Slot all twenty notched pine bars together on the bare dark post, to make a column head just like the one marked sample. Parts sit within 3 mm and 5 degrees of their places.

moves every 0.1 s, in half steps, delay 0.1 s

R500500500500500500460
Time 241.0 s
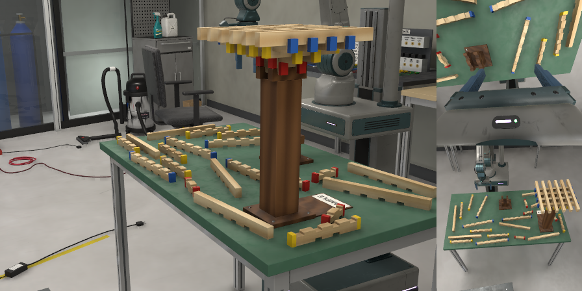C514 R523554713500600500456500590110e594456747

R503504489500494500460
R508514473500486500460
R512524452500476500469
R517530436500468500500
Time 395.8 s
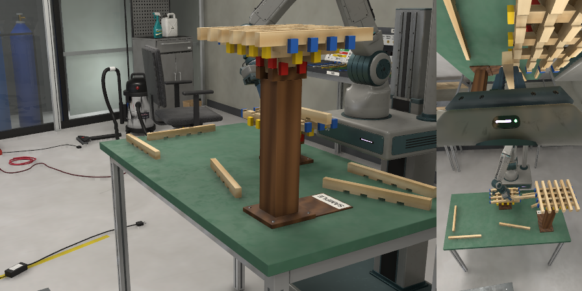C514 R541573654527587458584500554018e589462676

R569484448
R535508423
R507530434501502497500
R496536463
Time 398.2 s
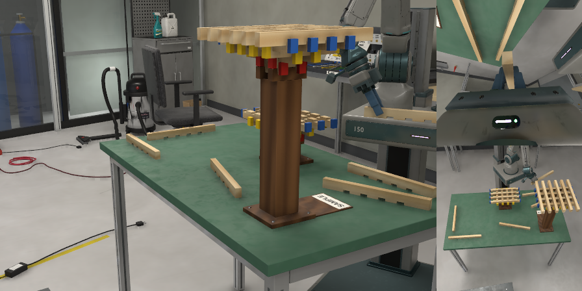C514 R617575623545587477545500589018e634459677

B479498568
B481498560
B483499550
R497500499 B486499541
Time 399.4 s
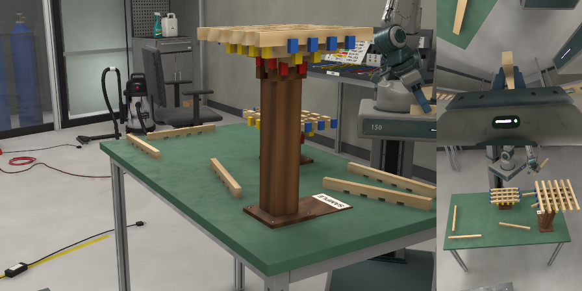C514 R648575635549587490520500598018e652459691

R498498501 B446504424
B444504423
B445504427
B449504431
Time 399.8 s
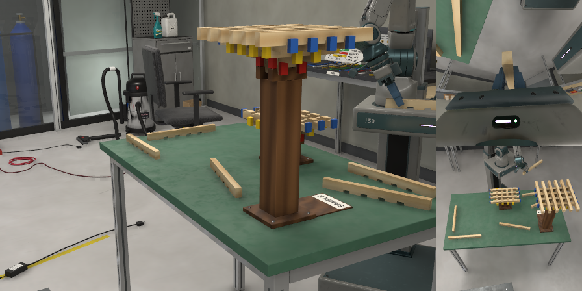C514 R637575660546586480539500592018e651459714

B456503440
B466502455
R501502497 B477501472
B491501487
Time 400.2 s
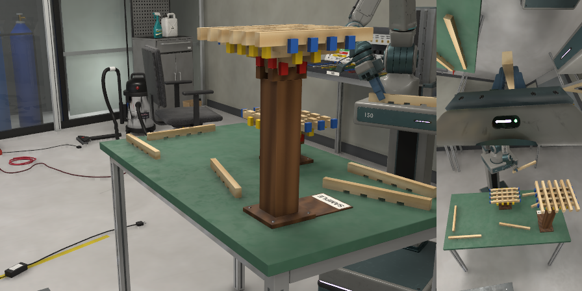C514 R631575683542586472555500584018e655459734

R501500497 B505501491
B520501483
B534500467
B546499452
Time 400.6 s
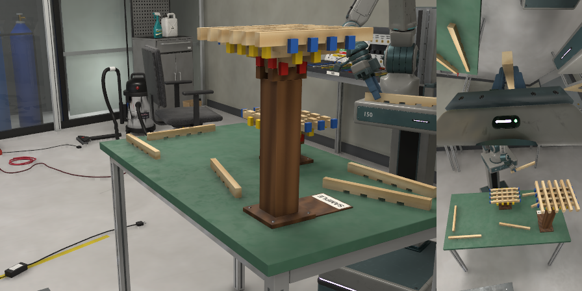C514 R628575684541587471558500581018e653459734

R495502498 B555498441
B561497436
R498500501 B564497433
B564496433
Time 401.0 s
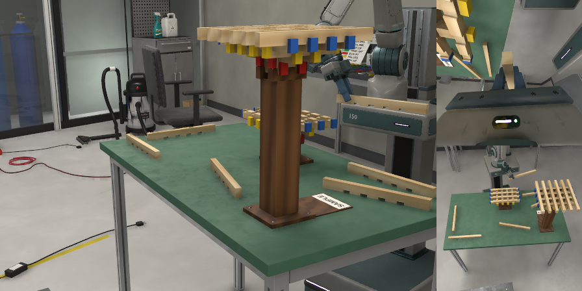C514 R600575677536587465570500572018e632459723

B560497437
B552497445
B542498457
B529499468
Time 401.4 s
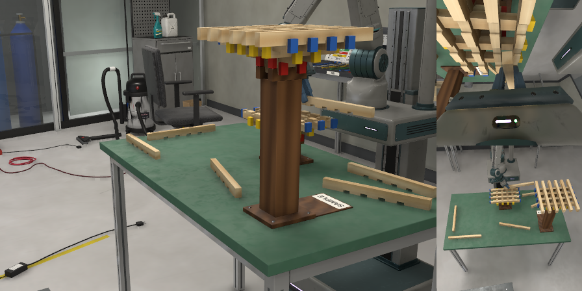C514 R567575675529587459581500558018e607459714

B516499484
R504498500
hold
hold
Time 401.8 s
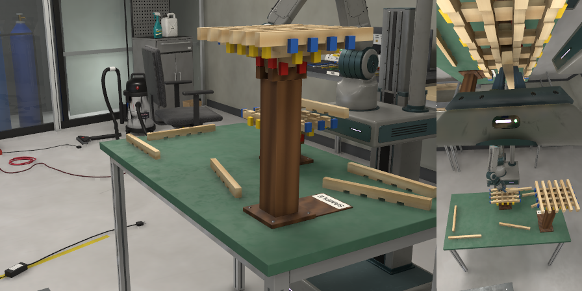C514 R555575676527587458585500553018e598459712

hold
hold
hold
R495500498500492500500 B500500500
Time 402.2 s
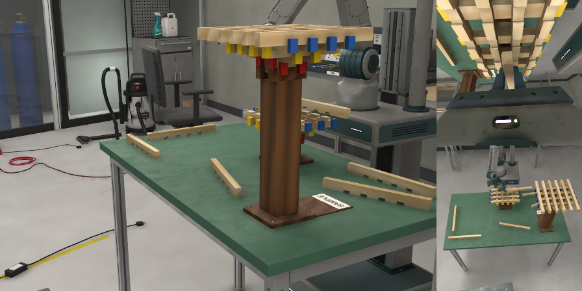C514 R556575675527587458585500553018e599459712

R489500497500482500500
R484500495500472500500
R481500495499466498500
R478502494499464498500
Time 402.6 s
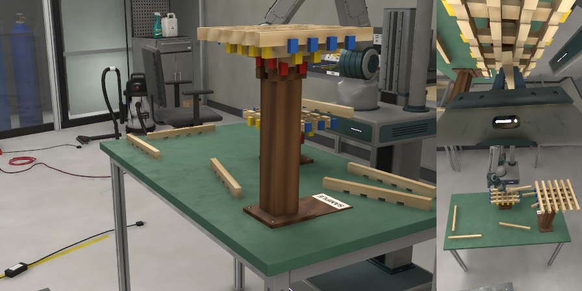C514 R554575675531587461578500563018e596460710

R476502495500462500500
R477502497498462501500
R477502497498462501500
R477504497500464500500
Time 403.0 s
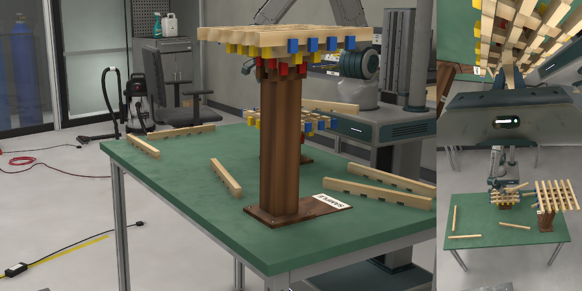C514 R549575674541587471558500582018e588464704

R477502497500464500500
R477502497500462500500
R477504497500462500500
R476504495500464500500
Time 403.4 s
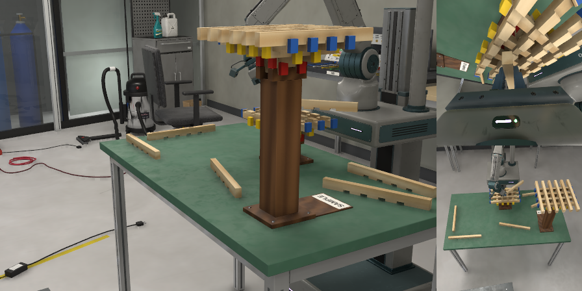C514 R544576673548587485530500595018e581469698

R477504497500464500500
R476504497500462500500
R476504497500462500500
R476504497500462500500
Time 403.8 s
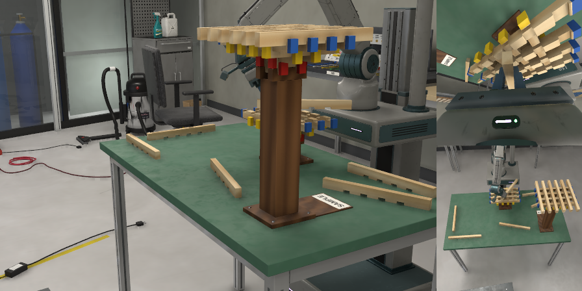C514 R540577673550587497506500600018e578472695

R476504497500462500500
R475504496500462500500
R475506496500464500500
R473504497500464500500
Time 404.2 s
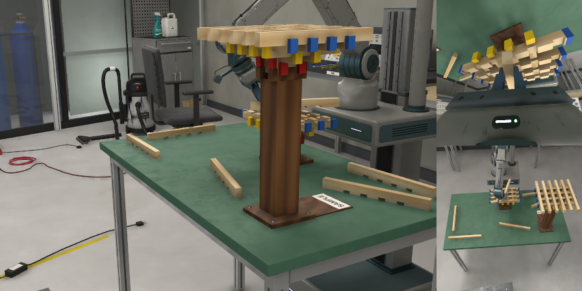C514 R534578672549587511478500598018e574477691

R473504497500466500500
R479506496500472500500
R487508498500482500500
R493504499500492500500
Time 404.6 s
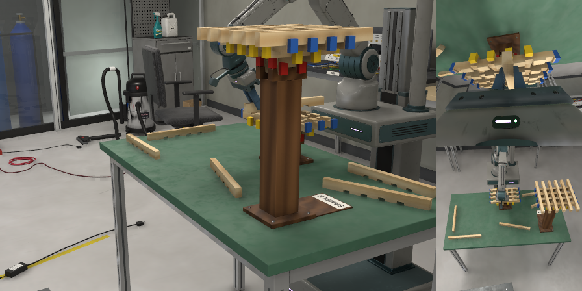C514 R529579671545587522456500590018e571480688

hold
hold
R501500502500500500500
R501502502
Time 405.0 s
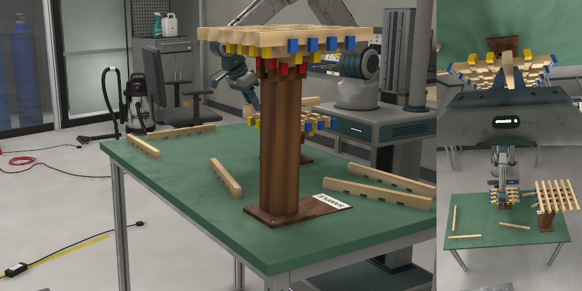C514 R528579671544587524452500588018e570481687

R500508500
R501516497500498500500
R501518497
R500516500
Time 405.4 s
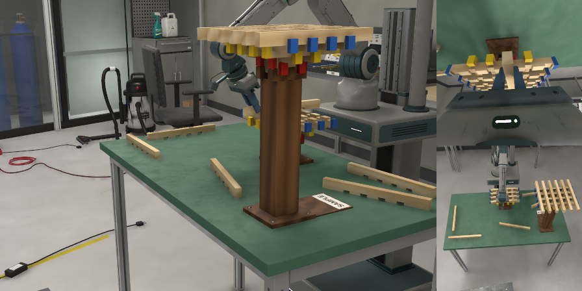C514 R528582671544587524452500587018e570482687

R498514501
R498514501
R500510500
R500508500
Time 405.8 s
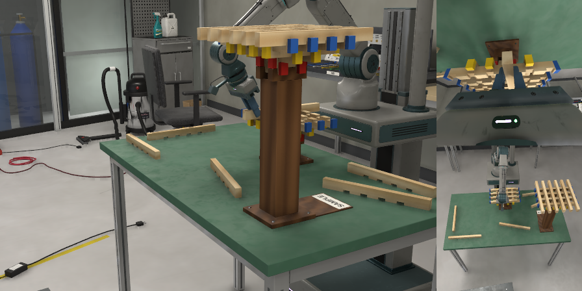C514 R528585671544587524452500588018e569483686

hold
hold
hold
R500500500500500500522
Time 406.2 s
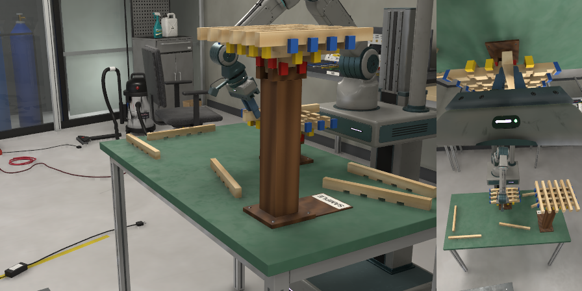C514 R528585671544587524452500587018e568484686

hold
hold
hold
R501496502
R500476500
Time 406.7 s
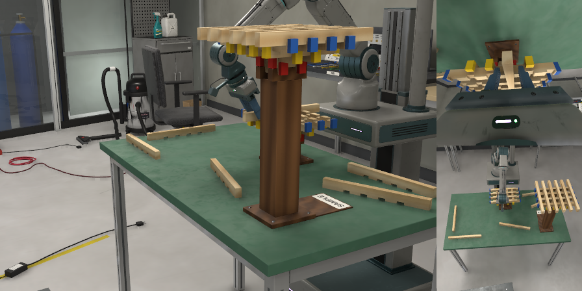C514 R528586671544587524452500588040e568484686

R497452502500498500500
R479436507500488500500
R459438516500476500500
R435466523500468500500
